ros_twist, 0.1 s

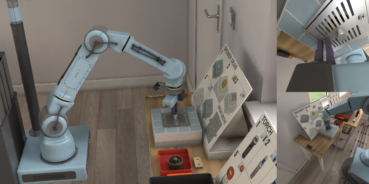R 577 -3 90, 0 0 -100, -49 -87 0, 7. Base. Camera 404 -1583 1078, 1 87 -49, 100 -5 -5

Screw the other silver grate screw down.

twist: {linear: {x: 0.007, y: -0.003, z: 0.000}, angular: {x: 0.04, y: 0.00, z: -2.15}}
gripper: {position: 0.000}
cmd_vel: {linear: {x: 0.000, y: 0.000}, angular: {z: 0.00}}
